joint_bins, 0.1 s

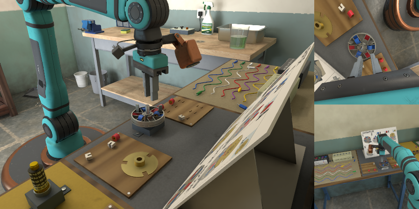R joints 6 1 99 0 80 -71, 661 -63 101, 0 0 -100, -91 42 0, 24. Camera 1003 -559 371, -49 75 -45, 85 53 -3

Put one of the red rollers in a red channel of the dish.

121 128 129 128 127 166 56
